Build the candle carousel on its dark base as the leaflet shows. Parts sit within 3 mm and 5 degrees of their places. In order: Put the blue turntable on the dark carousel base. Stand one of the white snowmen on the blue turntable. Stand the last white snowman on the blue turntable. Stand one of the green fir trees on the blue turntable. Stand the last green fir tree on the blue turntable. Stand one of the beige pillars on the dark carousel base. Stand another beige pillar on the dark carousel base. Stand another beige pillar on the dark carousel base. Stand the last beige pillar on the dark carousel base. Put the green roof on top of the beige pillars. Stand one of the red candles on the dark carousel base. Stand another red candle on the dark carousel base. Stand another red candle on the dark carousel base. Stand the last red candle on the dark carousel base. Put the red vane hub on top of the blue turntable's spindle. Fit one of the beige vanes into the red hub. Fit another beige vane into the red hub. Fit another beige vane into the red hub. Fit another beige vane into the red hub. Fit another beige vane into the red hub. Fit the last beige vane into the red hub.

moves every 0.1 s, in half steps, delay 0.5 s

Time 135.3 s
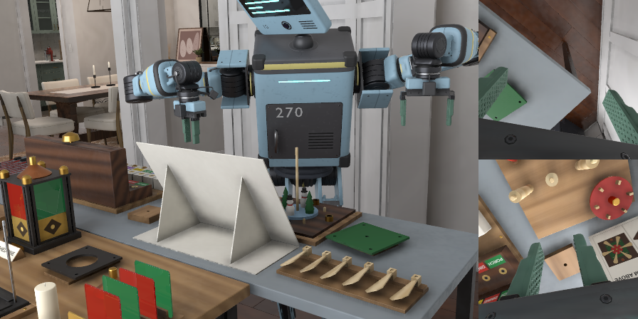C513 R460585666501600500563499423036e411547724 L627569621500600500598500479110e683521673

B516535450
B515533452
B515532454
B514531457
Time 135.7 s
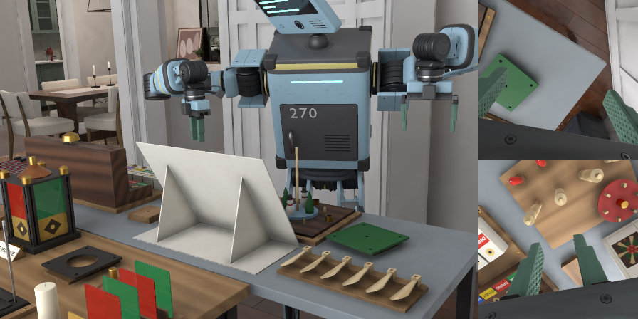C513 R464585674501600499550499413036e425547739 L622569601500600500593500463110e686521643

B512529460
B511526463
B510524467
B509521470
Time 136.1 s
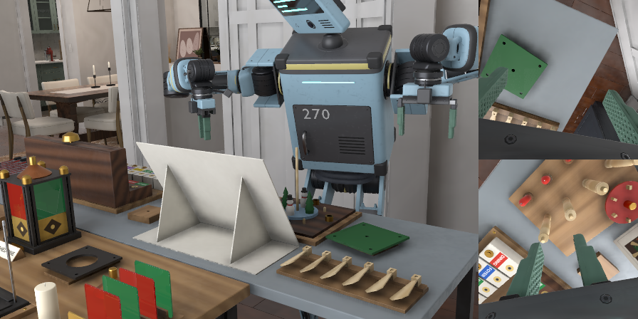C513 R469585680501600499536499407036e441547750 L614569584500600500586500449110e684521616

B508518474
B507516477
B506513482
B504510486
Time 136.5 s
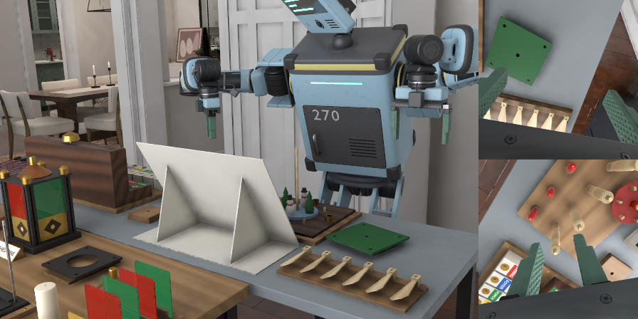C513 R475585684500600499523499403036e458547759 L605569570500600500578500438110e678521590

B503507490
B501504495
hold
hold
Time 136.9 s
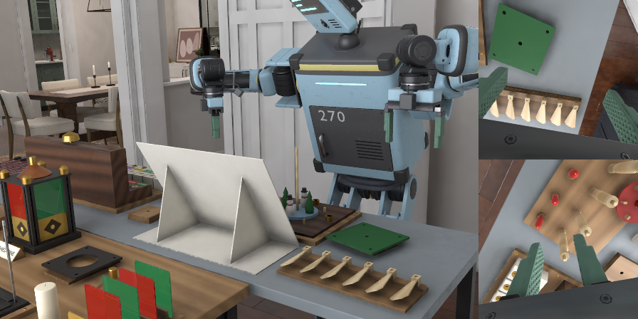C513 R478585687501600499515499401036e466547762 L599569562500600500573500432110e674521578

hold
hold
hold
R504502491500490500504
